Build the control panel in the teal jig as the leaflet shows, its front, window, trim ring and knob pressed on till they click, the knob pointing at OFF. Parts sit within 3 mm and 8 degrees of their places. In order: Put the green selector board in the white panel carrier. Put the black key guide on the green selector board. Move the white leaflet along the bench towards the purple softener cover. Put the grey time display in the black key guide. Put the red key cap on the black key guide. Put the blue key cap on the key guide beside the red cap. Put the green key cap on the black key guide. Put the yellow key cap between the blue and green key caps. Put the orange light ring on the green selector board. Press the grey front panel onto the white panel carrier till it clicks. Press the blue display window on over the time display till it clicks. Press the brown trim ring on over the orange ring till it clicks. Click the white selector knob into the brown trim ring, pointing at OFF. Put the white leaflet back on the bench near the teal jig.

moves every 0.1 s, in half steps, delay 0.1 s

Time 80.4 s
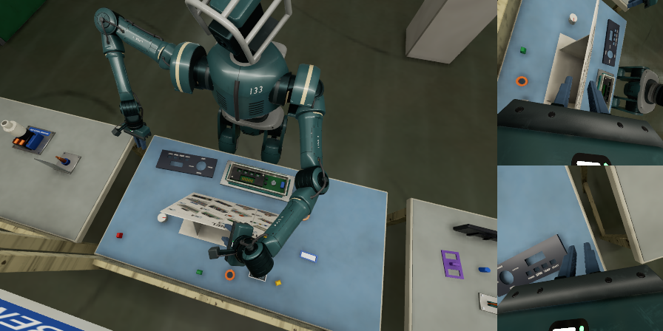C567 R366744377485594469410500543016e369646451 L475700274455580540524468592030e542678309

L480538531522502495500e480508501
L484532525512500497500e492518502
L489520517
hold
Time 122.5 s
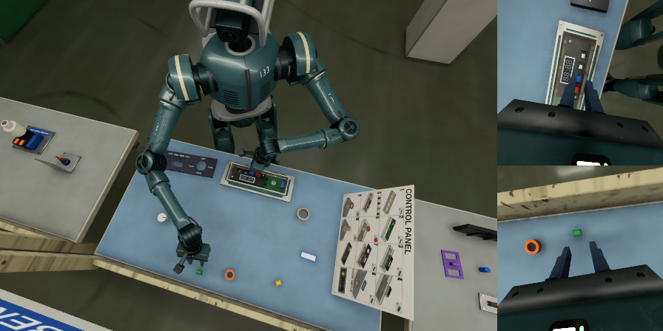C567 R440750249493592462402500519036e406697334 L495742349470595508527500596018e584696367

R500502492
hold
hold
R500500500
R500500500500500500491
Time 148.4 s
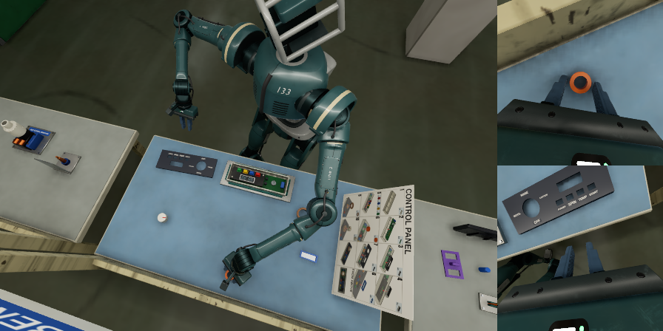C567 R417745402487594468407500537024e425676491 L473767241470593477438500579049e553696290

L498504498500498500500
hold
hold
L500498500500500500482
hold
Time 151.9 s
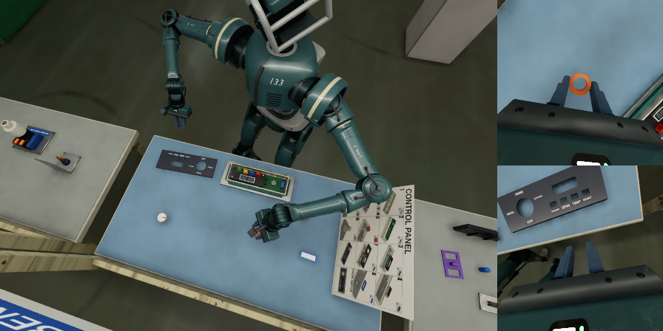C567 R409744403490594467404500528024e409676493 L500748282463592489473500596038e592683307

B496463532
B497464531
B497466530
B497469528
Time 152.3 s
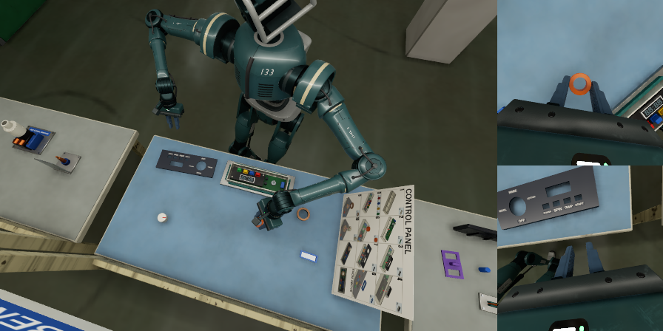C567 R402744403493594467402500520024e392676493 L503748290464592486465500594038e592683325

B497473524
B498478520
B498483515
B499488510
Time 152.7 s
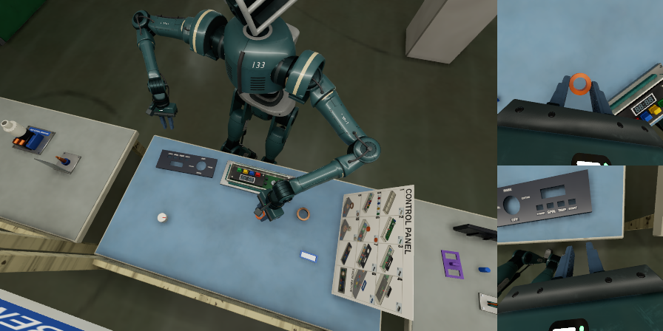C567 R394745403496594466401500512024e379676491 L504748299466592483457500590038e590683338

B499494505
hold
hold
hold
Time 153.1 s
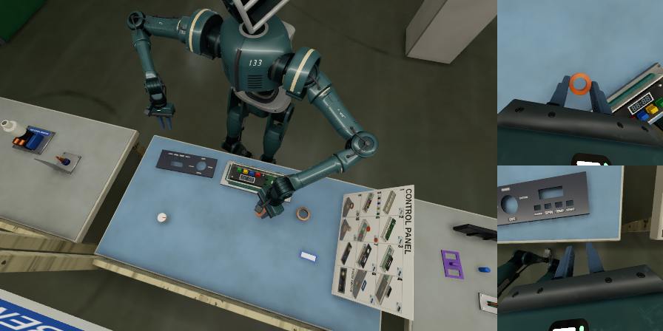C567 R392745403497594466400500510024e376676491 L504748301466592483455500589038e590683342

hold
L509500523500508500500
L521502551500518500500
L533502574500526500500
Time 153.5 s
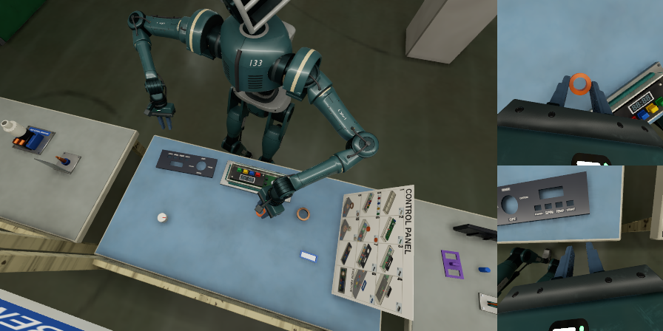C567 R392745403497594466400500510024e376676491 L505748302466592483457500590038e591683343

L535500586500532500500
L538502590502536500500
L538504590502536500500
L538508592502534498500
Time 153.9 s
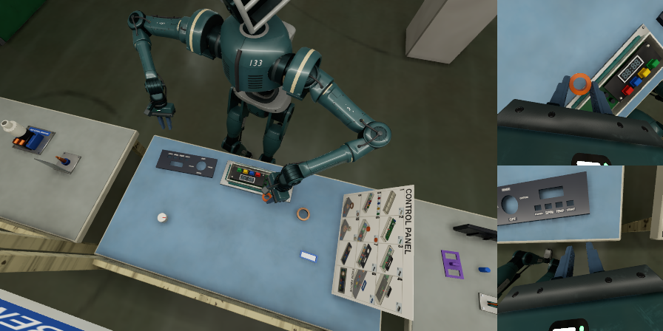C567 R392745403497594466400500510024e376676491 L513748319463592491478500598038e601678350

L538512588500530498500
L526522563500518500500
L514532535
L505524514
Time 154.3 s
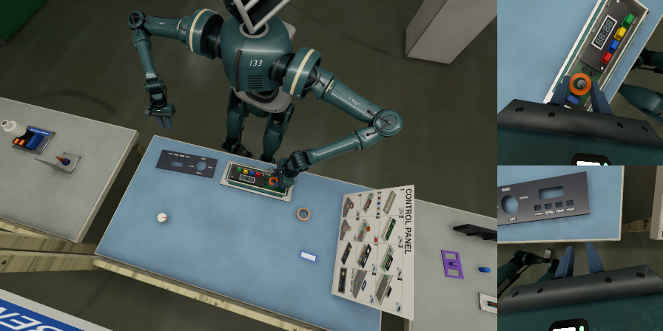C567 R392744403497594466400500510024e376676491 L520751336462592499498501600038e608672358

hold
hold
L500500500
hold
L500504498
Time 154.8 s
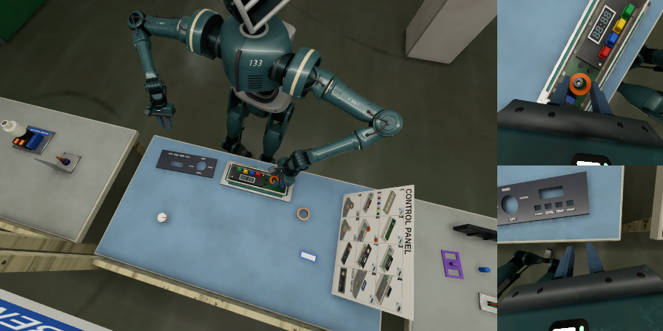C567 R392745403497594466400500510024e376676491 L521754338462592499498500600038e608673358

L500510496
L500512496
L500512498
L500512500
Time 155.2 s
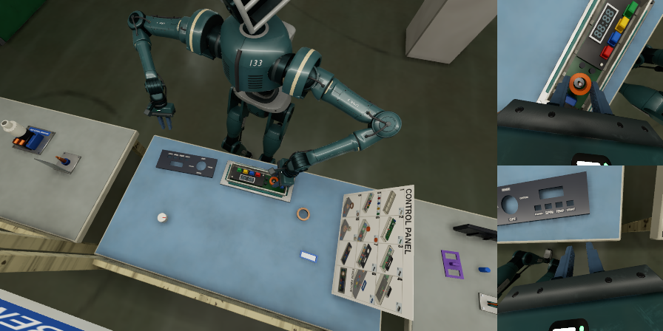C567 R392745403497594466400500510024e376676491 L521755337462592499498500600038e607674357

L500512500
L500510500
L500510500
L500512500
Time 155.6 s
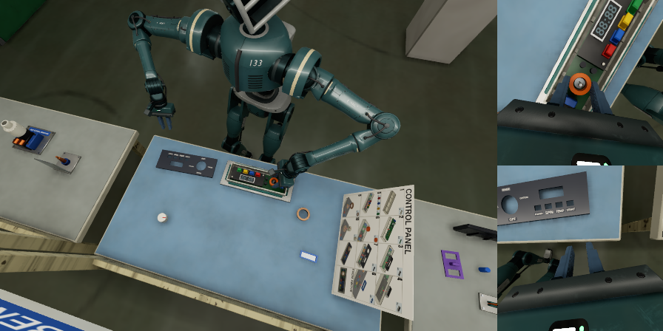C567 R392745403497594466400500510024e376676491 L521758337462592499498500600038e607675357

L500512500
L500512500
L500512498
L500512498
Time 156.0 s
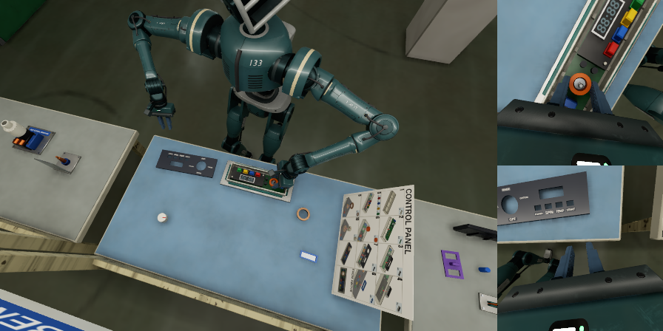C567 R392745403497594466400500510024e376676491 L521761337462592499498500600038e606676356

hold
hold
L502502500500500500510
L502502500500500500508
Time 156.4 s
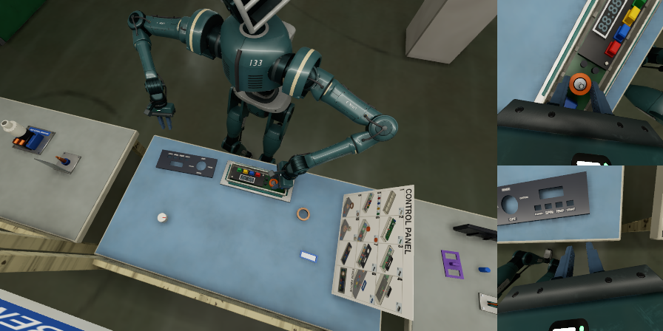C567 R392745403497594466400500510024e376676491 L521762337462592499498500600038e606676356

hold
hold
L498496502
L498482502
L494462500500500500540
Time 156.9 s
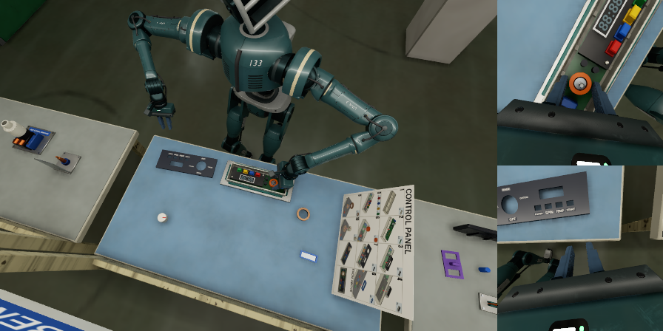C567 R392745403497594466400500510024e376676491 L521762337462592500498500600046e606676356

L472448506500502500540
L445446513500504500540
L417464523500504498540
L401486526500504498540e432550440
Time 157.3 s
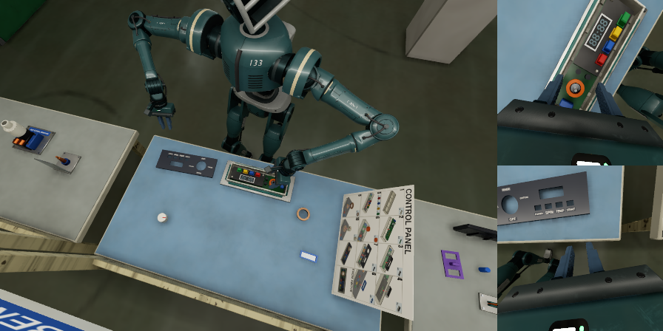C567 R392744403497594466400500510024e376676491 L515752339462592500500500600067e605676355

L393498527500506500534
L393500527500508500500
L394500529500506500500
L394498529500506500500
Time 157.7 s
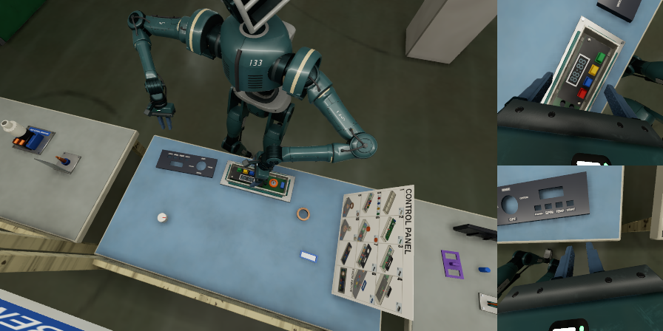C567 R392745403497594466400500510024e376676491 L493751345463593502504500600103e588687342

L394500529500506500500e389538463
L394500529500508500500
L394500529500508500500
L393498527500506500500
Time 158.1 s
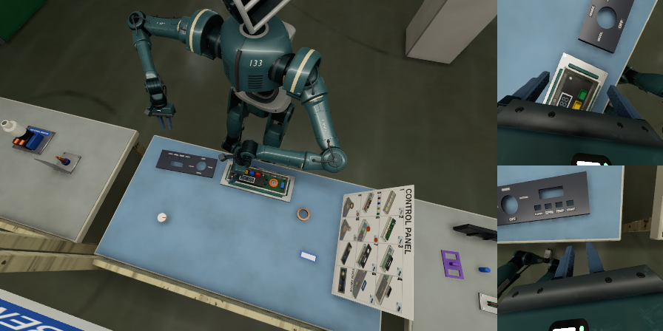C567 R392745403497594466400500510024e376676491 L471751351463593503509500600110e565696335

L393500527500506500500
L396500529500508500500
L396500529500508500500
L396502529500506500500
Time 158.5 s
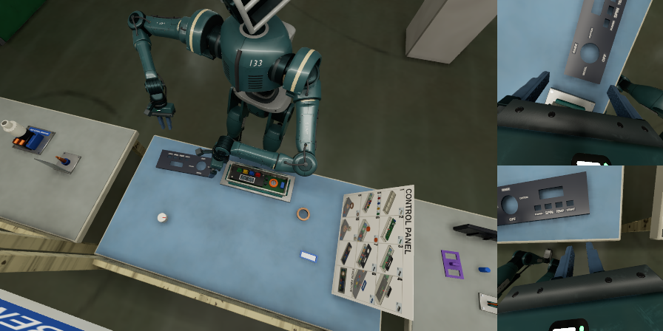C567 R392744403497594466400500510024e376676491 L448751357464593506514500599110e541701334

L398510528500506500500
L401520526498506502500
L423528519498504502500
L447528513500502500500
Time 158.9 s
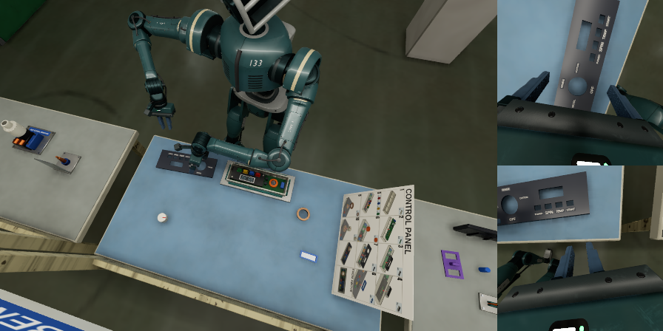C567 R392745403497594466400500510024e376676491 L427753363465593507519500598110e519702340

L474518506
L492508500
L500502498
hold
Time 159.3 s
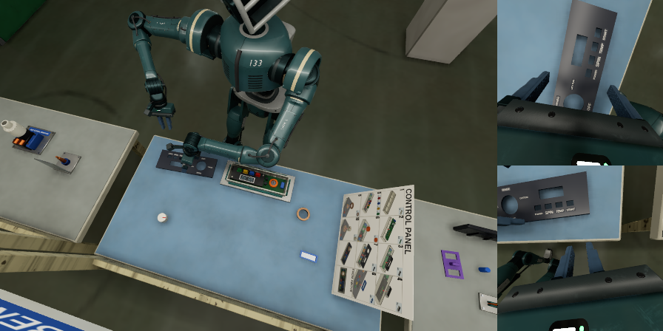C567 R392745403497594466400500510024e376676491 L419757365465593507520500598110e512703344

L498502500
L492516502500502502500
L488532505
L486540503
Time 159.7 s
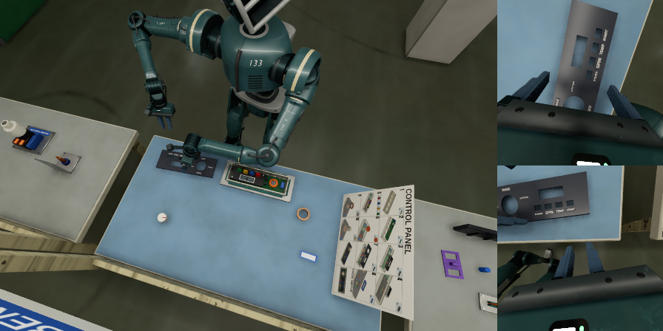C567 R392744403497594466400500510024e376676491 L419758365464593507520500598110e512703344

L484538503
L486532503
L490526503
L494516502
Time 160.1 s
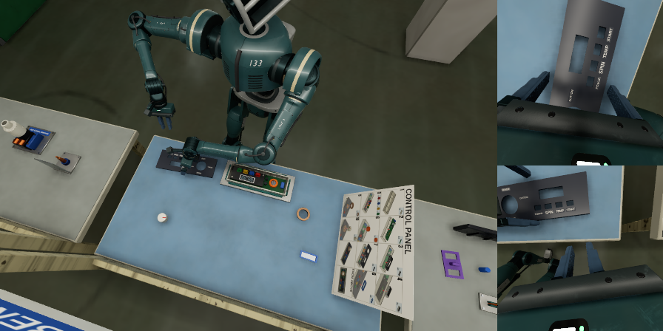C567 R392745403497594466400500510024e376676491 L415766366464593508521500598110e509706348

L498508500
hold
hold
L500500500500500500480
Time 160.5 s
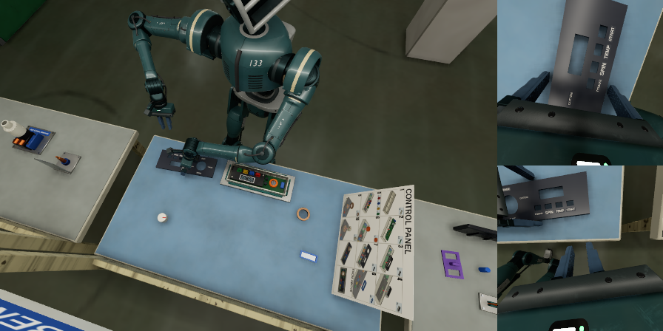C567 R392745403497594466400500510024e376676491 L415768366464593508521500598110e508707349

hold
hold
hold
hold
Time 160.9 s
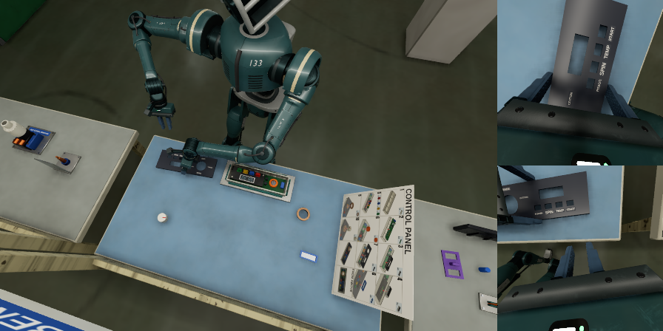C567 R392745403497594466400500510024e376676491 L415768366464593508521500598098e508707349

hold
L500476500
L502448500
L514420495
L536414492500502500500
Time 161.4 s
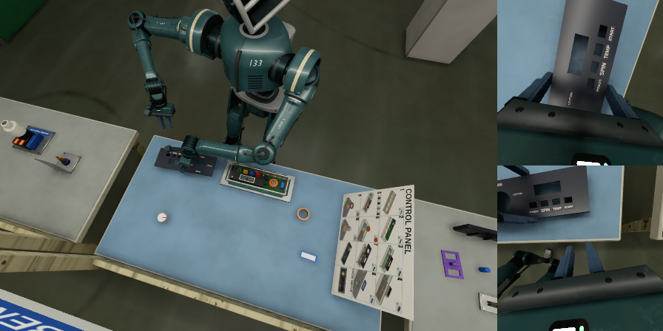C567 R392745403497594466400500510024e376676491 L415763366464593508521500598098e508705347

L567436484
L595470476500502500500
L608492471500502500500
L612500471500504500500
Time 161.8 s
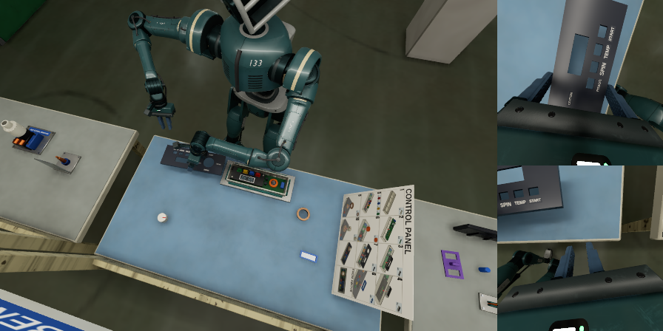C567 R392745403497594466400500510024e376676491 L431750362464593508522501598098e520700338

L613502473
L613502473
L612502471500504498500
L612502471
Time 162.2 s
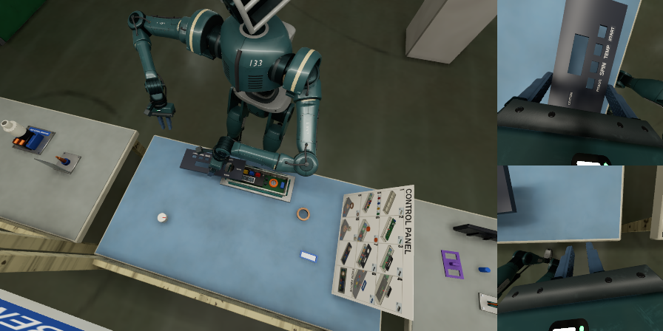C567 R392745403497594466400500510024e376676491 L454750356464593508523501597098e544699333

L610502471502504500500
L610500471
L613502473500502500500
L611502473500502498500e608454533
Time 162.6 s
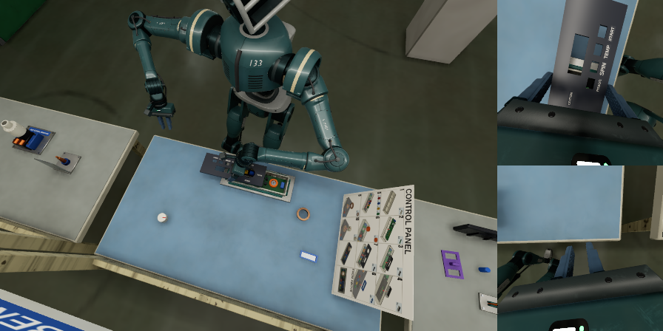C567 R392745403497594466400500510024e376676491 L478750349464593510526500597098e569695335

L608506471500504498500e603450540
L600510472e587454543
L571526482
L537536490
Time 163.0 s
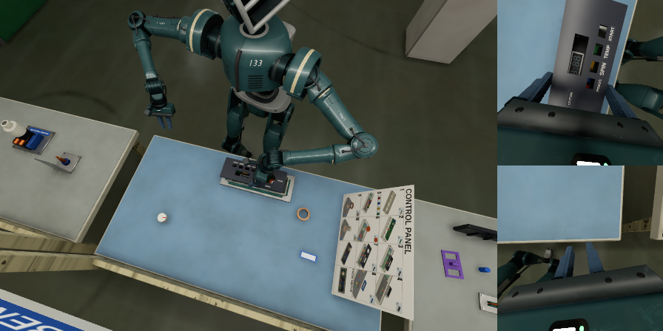C567 R392745403497594466400500510024e376676491 L500751343464593510528500596098e591685343

L514528497
L504510500
hold
hold
hold
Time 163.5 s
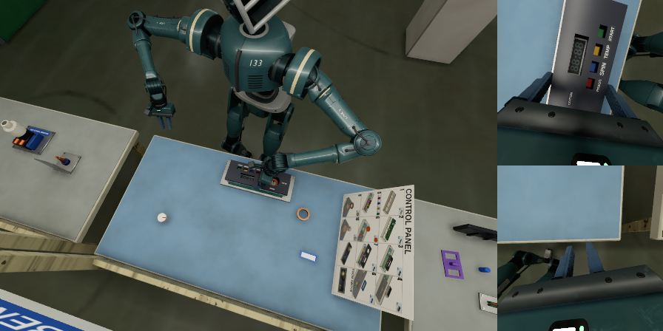C567 R392744403497594466400500510024e376676491 L503756343465593510528500596098e594684346

L500502498
L498504496
L498506498
L500508500
L502512500
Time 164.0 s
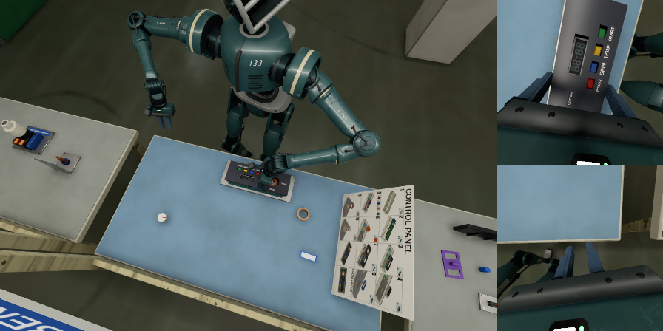C567 R392745403497594466400500510024e376676491 L502757342465593510528500596098e594685346

L500512500
L500512498
L500512498
hold
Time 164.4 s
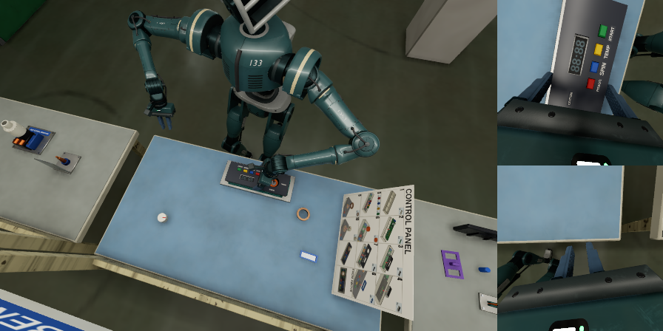C567 R392744403497594466400500510024e376676491 L502759343465593511528499596098e593686346

hold
L502516498
L502522498
L502526498
L502528498
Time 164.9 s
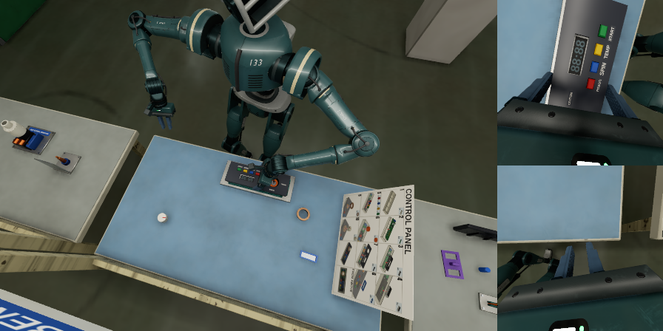C567 R392744403497594466400500510024e376676491 L502759343464593511528500596098e593686346

hold
hold
L502516498
L500506498
L500500498
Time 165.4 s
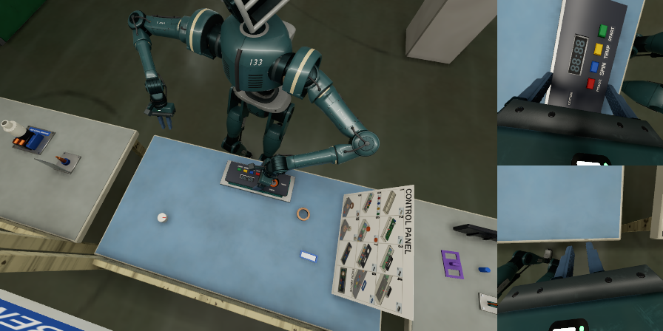C567 R392745403497594466400500510024e376676491 L503760343464593511528499596098e593686346

L500496498
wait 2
L500496498498502500500
hold
L500500498
L500500498498502500512
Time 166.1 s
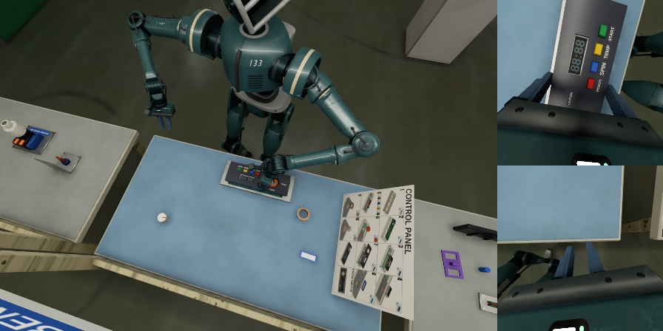C567 R392744403497594466400500510024e376676491 L503759343464593511528500596098e593686346

hold
hold
L500502502
L502492502
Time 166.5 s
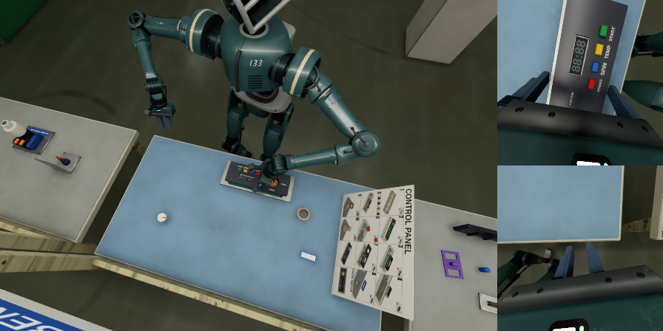C567 R392744403497594466400500510024e376676491 L502759342464593510528500596110e593686346

L502474500
L511460483500494500480
L526458460500482500500
L538468442500472500500
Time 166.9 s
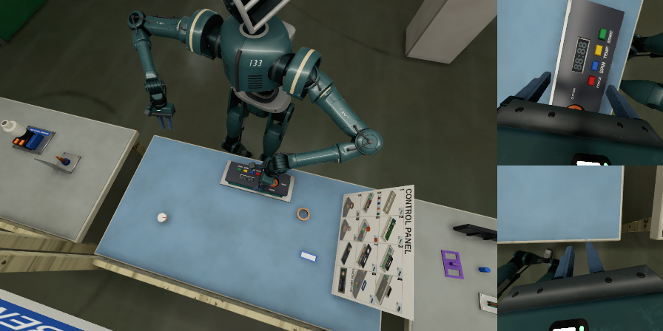C567 R392745403497594466400500510024e376676491 L503755341464593510527500596105e595684346

L544484431500466500500
L546496429500464500500
L546500431500464502500
L544500433500462502500
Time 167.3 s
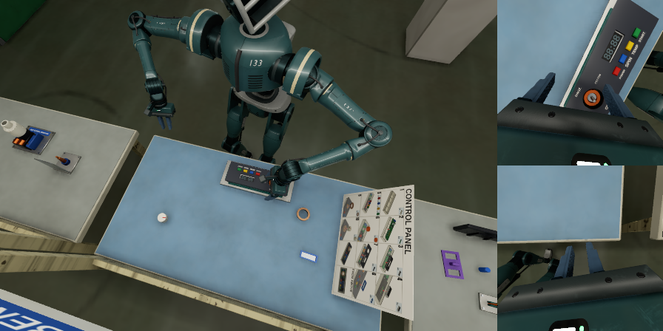C567 R392745403497594466400500510024e376676491 L513750326463593500501500600090e601678350

L544500433500462500500
L542500435500462500500
L542500435500462500500
L540500437500462500500
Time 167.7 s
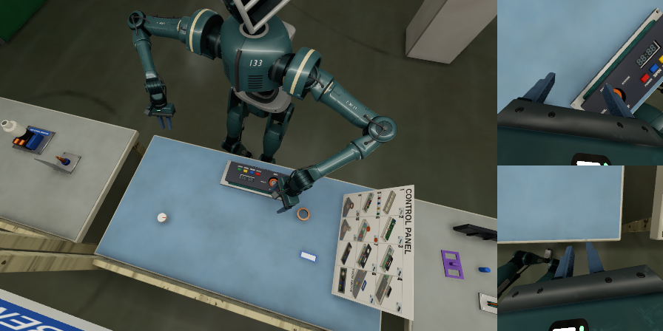C567 R392745403497594466400500510024e376676491 L522750312464593490473500596090e604676353

L540500437500464500500
L542500439500464500500
L542498439500462500500
L542498437498462500500
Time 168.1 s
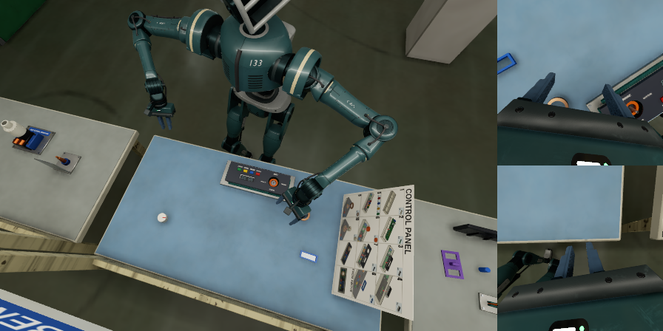C567 R392744403497594466400500510024e376676491 L531750298468593481448500586090e604675353

L542500437498462500500
L542500437500462500500
L544500437500464500500
L544500435500464500500
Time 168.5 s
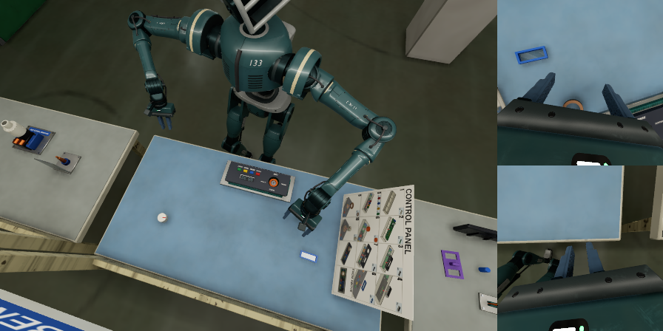C567 R392744403497594466400500510024e376676491 L540750285475593473427500568090e603676352

L546502433500462500500e485504485
L546510433500462500500
L548518433498462500500
L543528443498468500500
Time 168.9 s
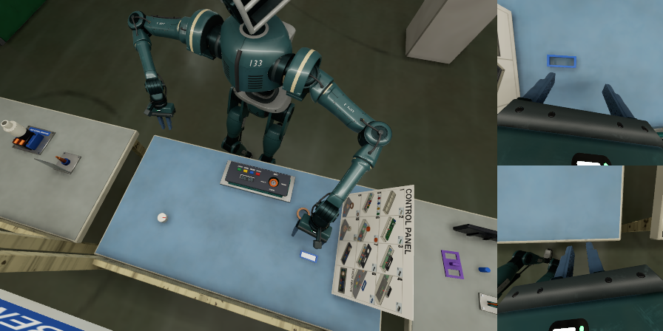C567 R392745403497594466400500510024e376676491 L549752271483593467411500545090e600678349

L533528456500474500500
L520522471500484500500
L509510487
hold
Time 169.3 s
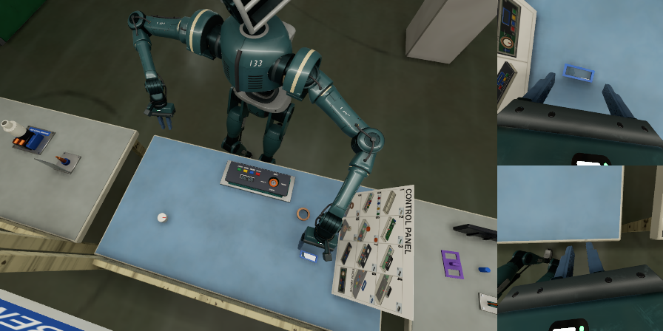C567 R392744403497594466400500510024e376676491 L555757262488593465405500530090e595682345

hold
L500500500
L500510496500500500491
L497524488500502500500
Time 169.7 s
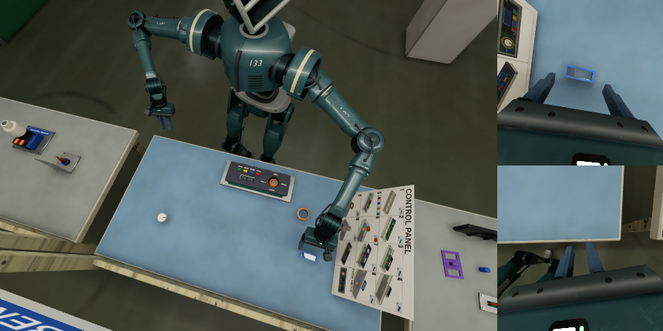C567 R392744403497594466400500510024e376676491 L556757262488593464405500530090e595682345

L497536484
L495538484500504500500
L497534486
L497528488
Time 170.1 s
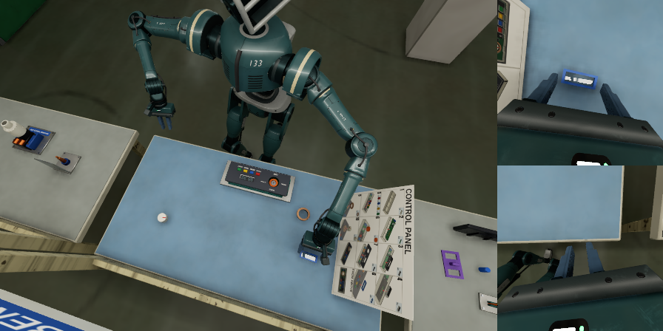C567 R392745403497594466400500510024e376676491 L555764259488593465405500532081e591685343

L498520492
L498510496
L500504498
hold
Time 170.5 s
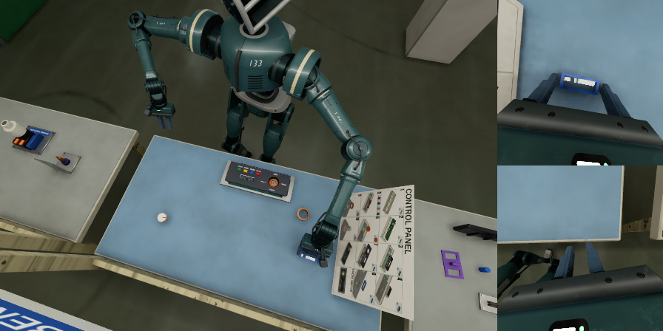C567 R392745403497594466400500510024e376676491 L554768258488593465405500533081e587688342

hold
L500500500500500498482
hold
hold
hold
